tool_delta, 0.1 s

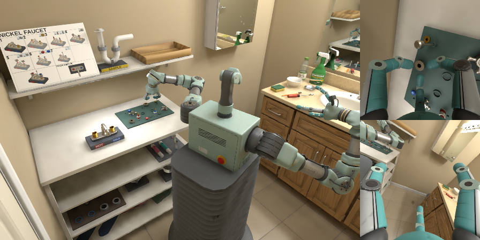R 628 567 1035, -52 9 85, 85 4 52, 142, tips 0 -82 147, 71 41 147, -71 41 147. L -218 778 1541, -20 85 49, 95 29 -13, 30, tips 0 23 133, 20 -11 133, -20 -12 133. Base. Camera 861, -1 54 84, 100 1 0

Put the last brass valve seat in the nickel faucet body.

R499500500500500500500 L521532537503503495500t500500500i500500500m500500500 B500500500
